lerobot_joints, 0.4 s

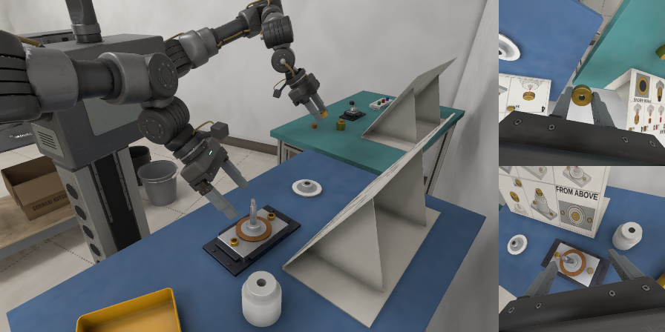R joints 108 20 -102 123 -70 -27 -10, 544 -73 148, 58 23 -78, 37 -93 1, 94. L joints 126 57 -122 126 -74 -23 151, 536 420 167, 58 19 -79, -1 97 23, 35. Torso joints 690. Base. Camera 842 -474 510, -48 72 -50, 84 54 -3
{"right_j1.pos": 108.4, "right_j2.pos": 20.0, "right_j3.pos": -101.9, "right_j4.pos": 123.1, "right_j5.pos": -69.8, "right_j6.pos": -26.6, "right_j7.pos": -10.4, "right_grip.pos": 85, "left_j1.pos": 125.8, "left_j2.pos": 57.4, "left_j3.pos": -121.9, "left_j4.pos": 126.1, "left_j5.pos": -74.2, "left_j6.pos": -22.8, "left_j7.pos": 151.0, "left_grip.pos": 32, "t1.pos": 690.4, "forward.pos": 0.0, "left.pos": 0.0, "turn_left.pos": 0.0}

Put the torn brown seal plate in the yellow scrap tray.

{"right_j1.pos": 103.3, "right_j2.pos": 15.2, "right_j3.pos": -103.3, "right_j4.pos": 123.1, "right_j5.pos": -68.6, "right_j6.pos": -32.2, "right_j7.pos": -10.4, "right_grip.pos": 85, "left_j1.pos": 125.9, "left_j2.pos": 57.4, "left_j3.pos": -121.9, "left_j4.pos": 126.4, "left_j5.pos": -74.3, "left_j6.pos": -22.9, "left_j7.pos": 151.2, "left_grip.pos": 0, "t1.pos": 690.9, "forward.pos": 0.0, "left.pos": 0.0, "turn_left.pos": 0.0}
